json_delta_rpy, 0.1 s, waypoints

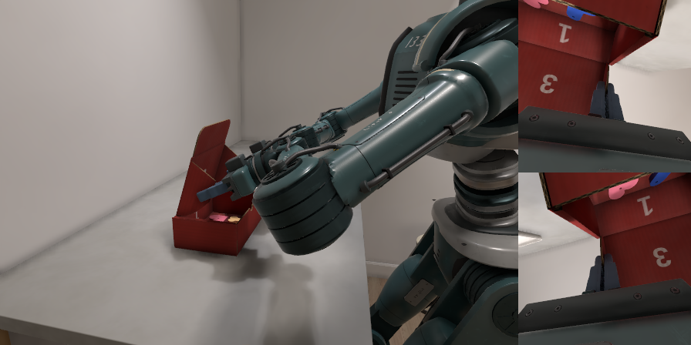R 510 -75 126, 90 -5 -44, 7 100 2, 2. L 507 113 127, 90 4 -44, -6 100 -2, 2. Base. Camera 223 740 362, 25 -93 -27, -97 -26 0

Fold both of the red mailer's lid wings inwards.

{"right": {"position": {"x": -7.2, "y": 3.9, "z": -14.1}, "rotation": {"roll": 1.3, "pitch": -9.1, "yaw": -2.4}, "grip": 0.03}, "left": {"position": {"x": -6.6, "y": -3.4, "z": -15.9}, "rotation": {"roll": -1.8, "pitch": -8.7, "yaw": 2.6}, "grip": 0.03}, "base": {"forward": 0.3, "left": 0.1, "turn_left": 0.0}}
